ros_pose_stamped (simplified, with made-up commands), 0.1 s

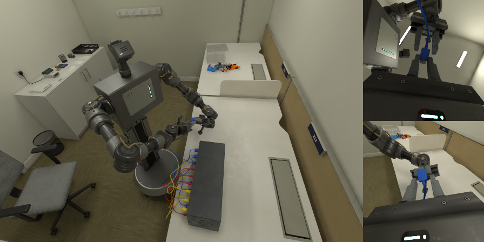R 404 154 321, -4 93 -37, 93 17 32, 34. L 397 190 321, -12 -69 72, 93 17 32, 20. Base. Camera 924 -430 1127, -51 49 -71, 75 66 -9
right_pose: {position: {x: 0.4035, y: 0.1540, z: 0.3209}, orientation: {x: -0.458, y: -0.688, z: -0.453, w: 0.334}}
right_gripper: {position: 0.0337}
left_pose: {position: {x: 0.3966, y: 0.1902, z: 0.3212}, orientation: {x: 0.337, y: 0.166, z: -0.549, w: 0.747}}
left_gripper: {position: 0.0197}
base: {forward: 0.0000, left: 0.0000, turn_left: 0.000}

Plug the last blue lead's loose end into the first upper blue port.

right_pose: {position: {x: 0.4036, y: 0.1541, z: 0.3210}, orientation: {x: -0.459, y: -0.688, z: -0.451, w: 0.334}}
right_gripper: {position: 0.0000}
left_pose: {position: {x: 0.3965, y: 0.1901, z: 0.3214}, orientation: {x: 0.337, y: 0.166, z: -0.548, w: 0.747}}
left_gripper: {position: 0.0000}
